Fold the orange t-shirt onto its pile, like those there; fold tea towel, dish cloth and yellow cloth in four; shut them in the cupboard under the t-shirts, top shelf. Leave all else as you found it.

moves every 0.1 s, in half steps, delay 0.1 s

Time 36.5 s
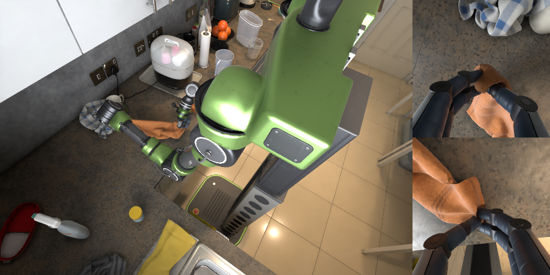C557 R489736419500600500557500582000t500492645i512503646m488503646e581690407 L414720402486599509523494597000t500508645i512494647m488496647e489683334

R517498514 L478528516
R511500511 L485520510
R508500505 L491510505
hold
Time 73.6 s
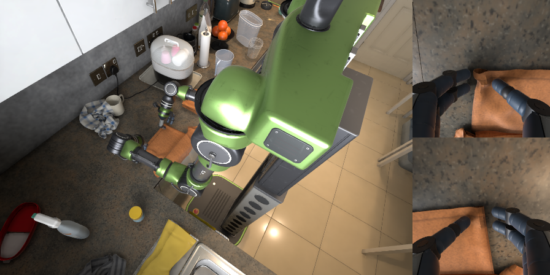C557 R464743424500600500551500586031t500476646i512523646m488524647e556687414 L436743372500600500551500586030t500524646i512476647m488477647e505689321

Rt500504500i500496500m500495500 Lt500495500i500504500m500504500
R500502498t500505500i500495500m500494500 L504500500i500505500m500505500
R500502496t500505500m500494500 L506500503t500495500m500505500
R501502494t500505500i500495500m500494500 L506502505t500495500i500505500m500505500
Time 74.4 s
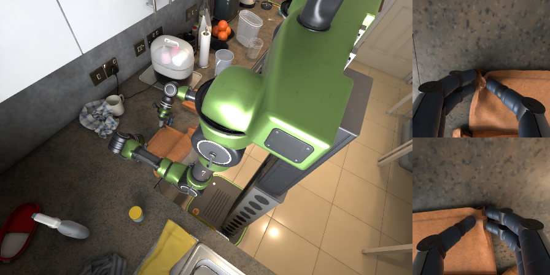C557 R463743423500600500551501586012t500485645i512514647m488513647e556687414 L437743373500600500551500586012t500515645i512485647m488486647e506689321

R501504494t500504500i500495500m500494500 L506504505t500496500i500505500m500506500
R500504496t500504500i500495500m500495500 Lt500496501i500505500m500506500
Rt500504500i500495500m500495500 Lt500496501i500505500m500506500
Rt500504501i500495500m500494500 Lt500496501i500505500m500506500
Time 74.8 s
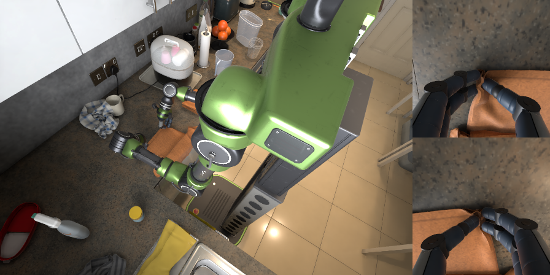C557 R463743422500600500551501586002t500489645i512509647m488507647e555687414 L437743374500600500551500586001t500510645i512490647m488492647e506689321

Rt500504501i500495500m500494500 Lt500501500i500506500m500507499
Rt500499500i500494500 Li500506500
Ri500494499 Li500507499
Rt500513494i500491495m500489494 Lt500493498i500506497m500507497
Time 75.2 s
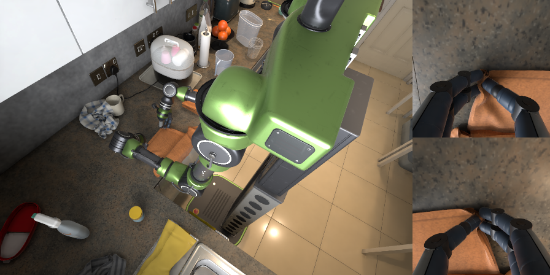C557 R463743422499600500551501586000t500490646i512505648m488504648e555687414 L437743374500600500551500586000t500510645i512494648m488496648e506689321

Rt500524488i500484491m500482490 Lt500482491i500513492m500514492
Rt500531482i500479487m500476486 Lt500473484i500520487m500522487
Lt500471483i500522487m500523486
Li500521488
Lt500473484
R502500502 L500500500
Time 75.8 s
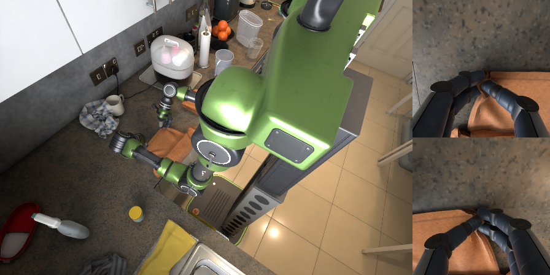C557 R463743422500600500551501586000t500493645i512503646m488502647e555687414 L437743374500600500551500586000t500507644i512496646m488497646e506689321

R500496504502502498500 L496494504
R493490509502504498500 L487488511
R484486514502506500500 L478484518500498502500
R476484519502506500500t500527483 L473484523500496502500
R473486523502508502500 L469484525502494502500
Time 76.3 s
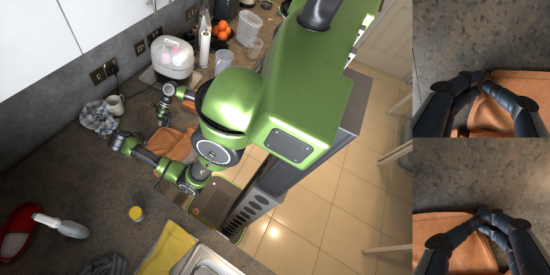C557 R461742423500600501553499585000t500494644i512503646m488501647e554687415 L435742376500600500550500586000t500507644i512496646m488497646e504689322

R471488525 L469488525502494502500
R471494525502506502500 L467492527502494502500
R467496525502506504500 L465498526502494502500
R467500525502506504500 L463500528504494504500
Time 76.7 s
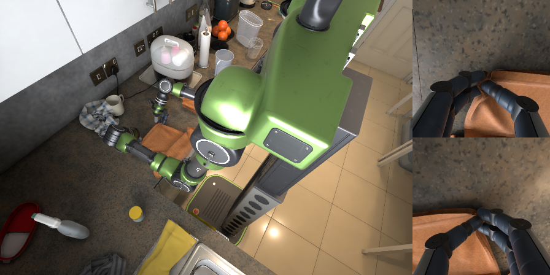C557 R456740428499600501556499583000t500494644i512503646m488501647e549685416 L429740380499600500547500588000t500507644i512496646m488497646e498687325

R467500525502506504500 L465500526504494504500
R469500525502506504500 L465500526504494504500
R469500525502506504500 L465500526502492504500
R467500525502506504500 L463500526502492504500
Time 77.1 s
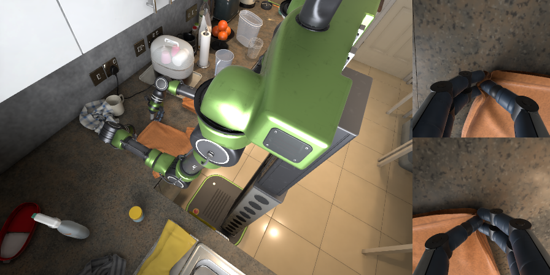C557 R450740432498600502559500581000t500494644i512503646m488501647e544683419 L422740385497600502544499590000t500507644i512496646m488497646e493685328

R467500527504506504500 L463500526502494502500
R467500527504506504500 L465500526504494502500
R467500525502506504500 L465500528504494504500
R467500525502506502500 L465500526504494504500
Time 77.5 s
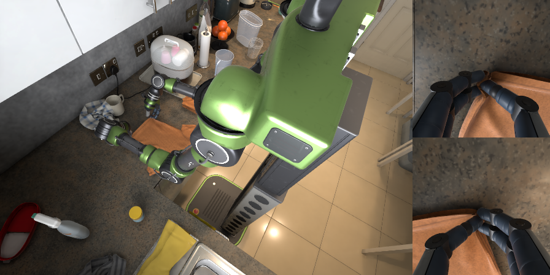C557 R443741437495600504562500579000t500494644i512503646m488501647e539681421 L415741390496600503540499592000t500507644i512496646m488497646e487683332

R469500525502506502500 L463498528502494504500
R469500527504506504500 L465500526502494504500
R469500527502506504500 L465500528502492504500
R467500527502506504500 L465500526504492504500
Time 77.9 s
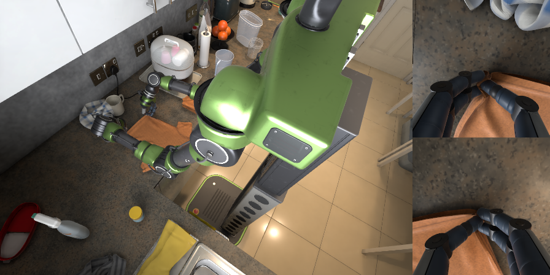C557 R437741441494600505565500576000t500494644i512503646m488501647e534677423 L408741395493600504537499593000t500507644i512496646m488497646e482680335

R472500521502506504500 L467498525
R478498518 L474498519502496502500
R487498511502504502500 L485498512
hold
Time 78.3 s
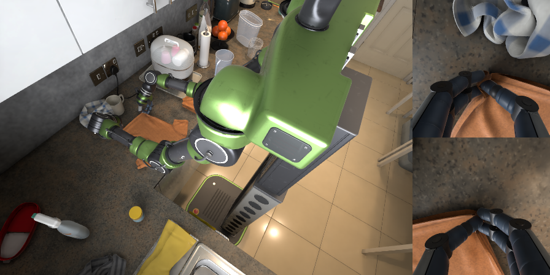C557 R431741445492600506567501574000t500494644i512503646m488501647e529674426 L402741400492600505533498594000t500507644i512496646m488497646e476677338

hold
hold
hold
hold
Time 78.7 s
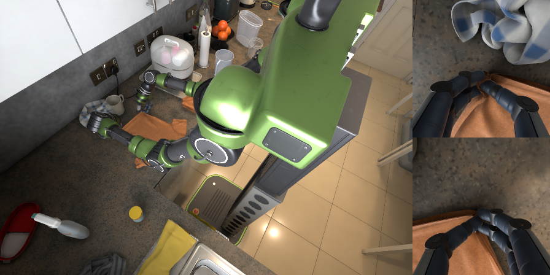C557 R430741446492599506568501573000t500494644i512503646m488501647e528673426 L401741400491600505533498595000t500507644i512496646m488497646e476676339

hold
hold
R504498498
hold
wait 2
